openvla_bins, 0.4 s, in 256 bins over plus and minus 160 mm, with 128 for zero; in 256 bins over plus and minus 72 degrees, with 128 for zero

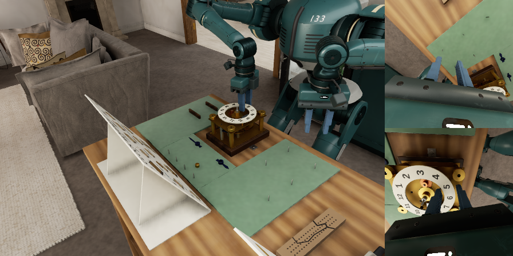R 192 -83 1009, 11 83 54, 65 -48 59, 33. L 331 0 744, 10 82 56, -96 -7 27, 34. Base. Camera 621, -10 -82 -56

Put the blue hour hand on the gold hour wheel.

127 121 123 128 128 128 77 113 130 136 128 125 126 78 128 128 128
